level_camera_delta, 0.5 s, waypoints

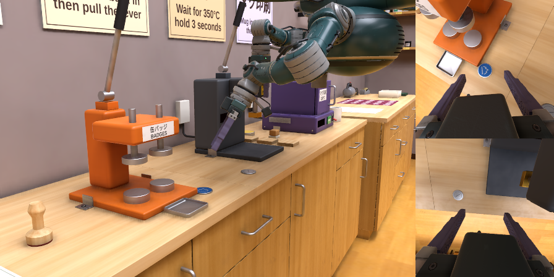R 185 112 1346, 0 100 0, 55 0 83, 80. L 18 225 1056, -51 86 -9, 0 10 99, 80. Camera 359, 0 19 98, 100 2 0

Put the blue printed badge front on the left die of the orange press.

R500501500 L485532489504462540500
